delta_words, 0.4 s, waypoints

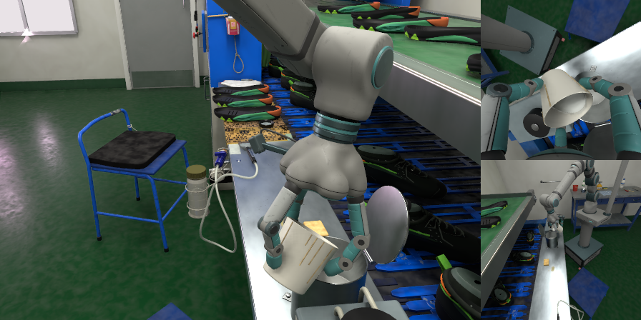R 85 376 457, -22 96 -15, 78 27 56, 78, tips 0 -48 178, 43 24 178, -43 24 178. Camera 559, 0 44 90, 100 1 0

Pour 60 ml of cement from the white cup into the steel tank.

R up 1 tipnear 2 tipleft 1 close 14t500516496i480489494m518490494
